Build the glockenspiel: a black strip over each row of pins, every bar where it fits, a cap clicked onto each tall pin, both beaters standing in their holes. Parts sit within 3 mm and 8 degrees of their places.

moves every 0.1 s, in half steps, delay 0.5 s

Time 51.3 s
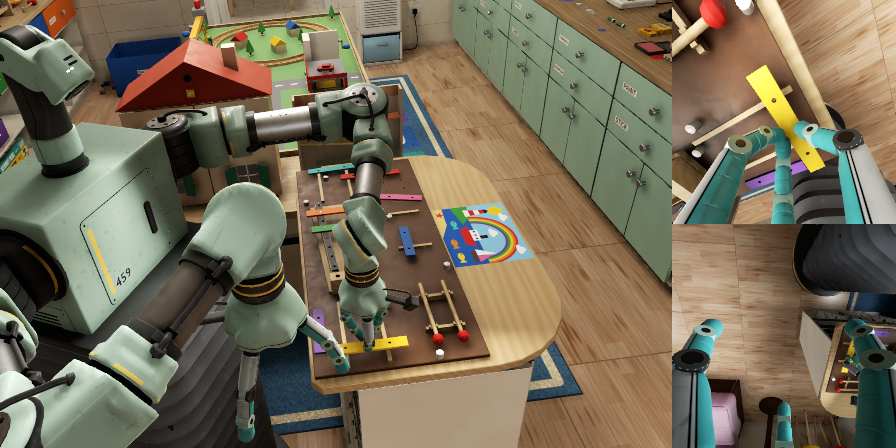C536 R472642364500600500535500594142t500418647i571541647m429541647e430602311 L500701435500600500511500401008t500522647i506496646m495496646e503619500

L475494672t500479489i477514481m523514481
L475496672500500500500t500478489i476515480m524515480
L476498671
L474498670
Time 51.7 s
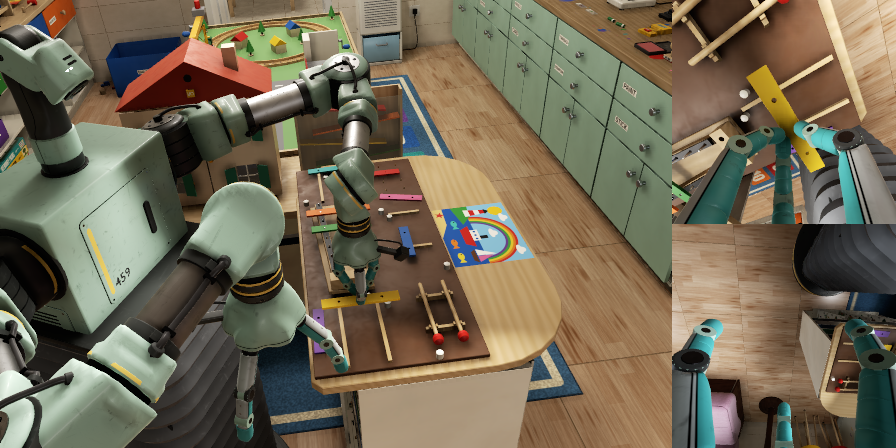C536 R472642364500600500535500594142t500418647i571541647m429541647e430602311 L497690456501600500511500401007t500522647i505496646m495496646e496611521

L474500670500500500500
L474500670
L474502670
L476508666
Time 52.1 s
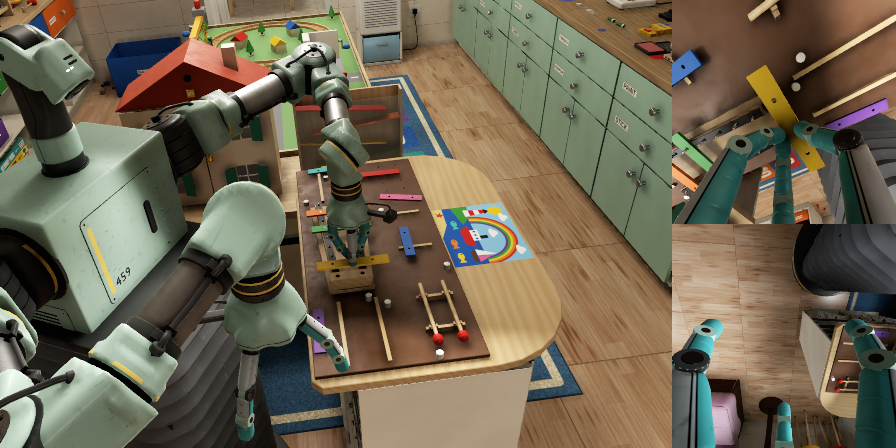C536 R472642364500600500535500594142t500418647i571541647m429541647e430602311 L494689484500600499511499401007t500522647i505496646m495496646e478613547

L477514655
L482524623
L486532584
L492526546
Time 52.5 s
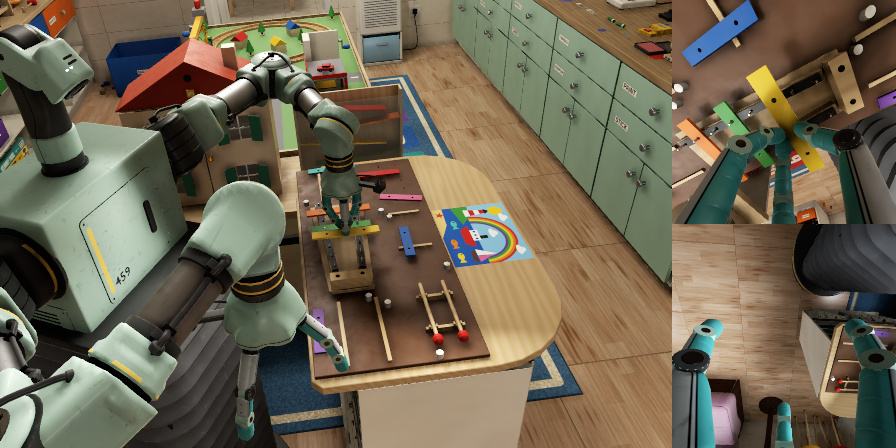C536 R472642364500600500535500594142t500418647i571541647m429541647e430602311 L490690510500600498511498401007t500522647i505496646m495496646e452623566

L495514520500500500500
L498504508
hold
hold
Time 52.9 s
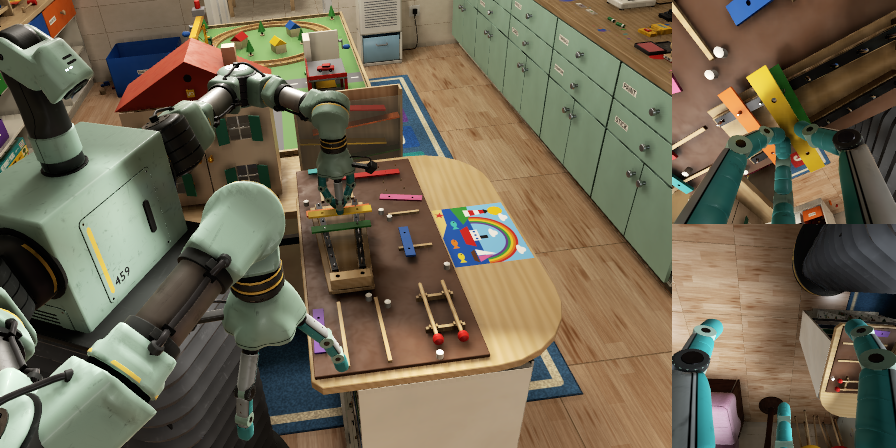C536 R472642364500600500535500594142t500418647i571541647m429541647e430602311 L487693533500600498511498401007t500522647i505496646m495496646e430631573

L498496499
hold
hold
L499496497
